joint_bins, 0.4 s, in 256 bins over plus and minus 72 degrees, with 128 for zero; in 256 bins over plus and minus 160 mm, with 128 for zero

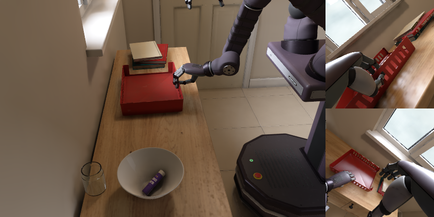R joints -39 4 -6 120 -51 45 61, 528 -81 357, 0 0 -100, 100 0 0, 114, tips 15 -24 137, 21 109 141, 4 109 141, -13 110 136, -28 111 118. L joints -21 51 -6 120 2 -51 -22, 639 17 34, 48 -14 -86, -77 41 -49, 0, tips 22 -56 130, 25 -72 144, 4 -57 144, -12 -52 136, -27 -52 121. Torso joints 525. Camera 746 1143 694, -1 -82 -57, -100 4 -3

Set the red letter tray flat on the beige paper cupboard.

128 128 128 128 128 128 128 255 128 128 128 128 128 128 128 128 128 128 128 128 128 128 128 128 128 128 128 128 129 129 127 127 156 138 127 109 128 128 110 130 129 111 130 128 108 130 128
